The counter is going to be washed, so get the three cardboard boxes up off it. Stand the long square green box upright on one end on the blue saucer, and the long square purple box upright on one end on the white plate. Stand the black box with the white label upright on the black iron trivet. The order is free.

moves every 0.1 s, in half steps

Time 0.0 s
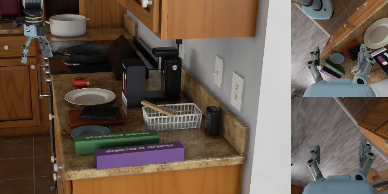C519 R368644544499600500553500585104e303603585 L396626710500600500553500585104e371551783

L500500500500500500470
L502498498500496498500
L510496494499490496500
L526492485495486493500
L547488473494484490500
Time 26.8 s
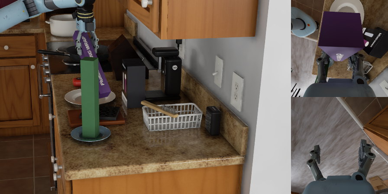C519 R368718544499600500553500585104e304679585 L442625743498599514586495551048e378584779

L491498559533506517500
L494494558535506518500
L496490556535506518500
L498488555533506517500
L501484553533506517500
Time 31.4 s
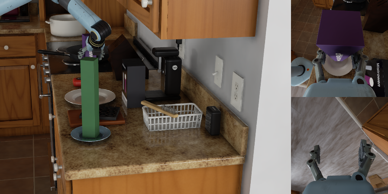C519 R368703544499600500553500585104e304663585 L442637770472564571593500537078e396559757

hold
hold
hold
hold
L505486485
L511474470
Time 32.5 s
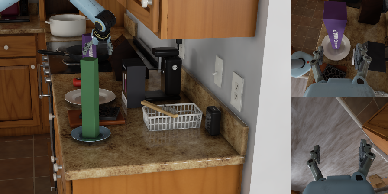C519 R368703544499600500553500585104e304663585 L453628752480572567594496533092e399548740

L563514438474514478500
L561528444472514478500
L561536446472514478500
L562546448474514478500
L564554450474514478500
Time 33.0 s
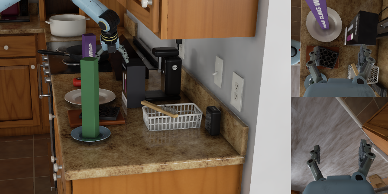C519 R368703544499600500553500585104e304663585 L469637737502587550596484523104e402547732

L566558459472514478500
L568556470470514477500
L571550483468510479500
L573542491467508481500
L571534501469508483500
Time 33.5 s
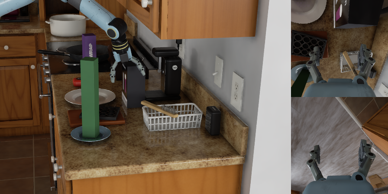C519 R368703544499600500553500585104e304663585 L487650731521594525594474519104e406555730

L565526510471508483500
L552518524474506486500
L538514535480504490500
L520508541487502493500
L504504540
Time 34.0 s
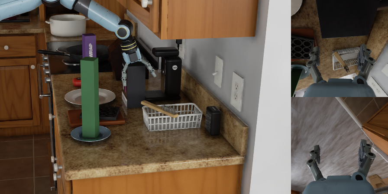C519 R369703544499600500553500585104e303663585 L497654738529595508593470521104e409565734

L496498526
L498498510498500498500
hold
hold
hold
hold
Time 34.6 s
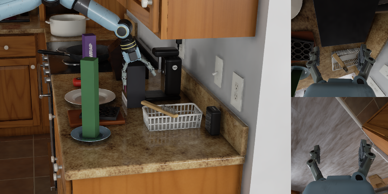C519 R368703544499600500553500585104e304663585 L497654740530595507593469521104e408565737

L494500517
L490500535
L487500552
L485498560
L485500558502500500500
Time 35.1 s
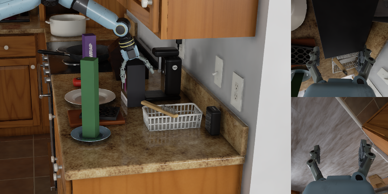C519 R368703544499600500553500585104e304663585 L495654749530595507593469521104e405565745

L489500553
L491498541
L490498528
L487494514500500502500
L479492502499500506500
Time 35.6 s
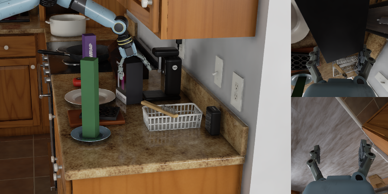C519 R369703544499600500553500585104e304663585 L492654759530595507593469520104e402567751

L471488494498500510500
L465488490497498514500
L469488493497498512500
L474490496498500510500
hold
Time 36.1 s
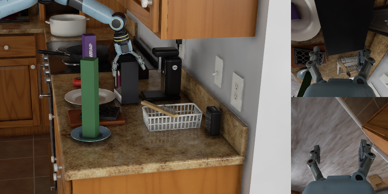C519 R369703544499600500553500585104e304663585 L485651757521598505595478521104e399564755

L494498499
hold
L498500500500500500472
hold
hold
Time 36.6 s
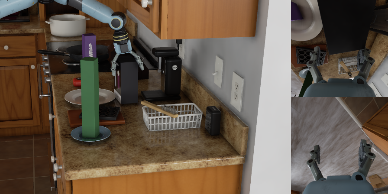C519 R368703544499600500553500585104e304663585 L484651757520598505596479521097e399564755

hold
hold
hold
hold
hold
L500498498506498501528
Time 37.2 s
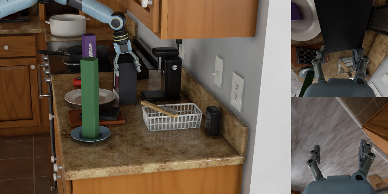C519 R368703544499600500553500585104e304663585 L484651757520598506596479521076e399564755

L503498495514498501500
L504496489524500501500
L505494487530500502500
L504494491534500503500
L503494495538500504500
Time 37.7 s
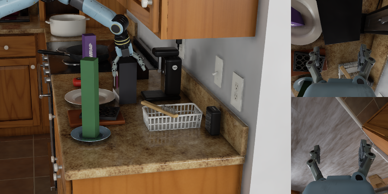C519 R368703544499600500553500585104e304663585 L486650755518594529596477516104e403561745

L503494497540500505500
L503494497540500505500
L502494500538500504500
L500496502536500504500
L499496504534500503500
